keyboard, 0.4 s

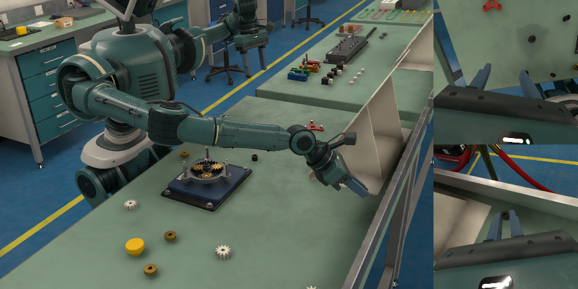R 312 618 903, 73 69 -2, -1 -1 -100, 17. L 103 479 1445, 13 98 -16, -79 0 -62, 61. Base. Camera 669, -3 46 89, 100 6 0

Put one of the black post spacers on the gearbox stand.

R> r9 x5
